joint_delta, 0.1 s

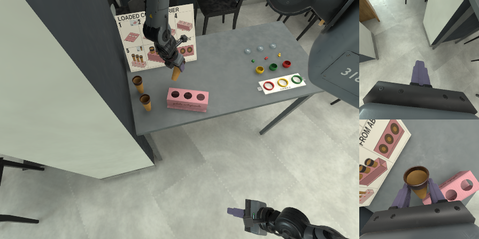R joints 3 101 -81 106 -34 -6 88, -3 -593 157, -37 -4 -93, -12 99 0, 47. L joints 36 34 -89 100 -19 -34 -126, 361 -8 107, 28 -50 -82, -87 -50 0, 0. Torso joints 686. Base. Camera 454 -177 833, -32 -28 -91, -65 76 -1

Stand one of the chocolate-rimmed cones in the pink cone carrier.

R498507516538481444445499
